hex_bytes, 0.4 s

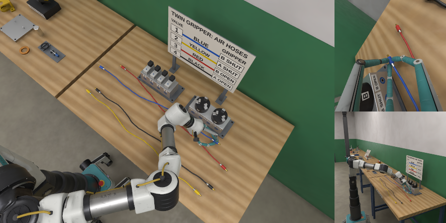R 251 1072 280, 70 67 -25, -63 74 23, 10, tips 0 -10 198, 12 4 198, -11 4 198. Camera 1998, 0 92 38, 100 -1 0

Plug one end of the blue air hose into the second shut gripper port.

8047F66EA81A5765ECFFF80080080D7EE8037F6800800800
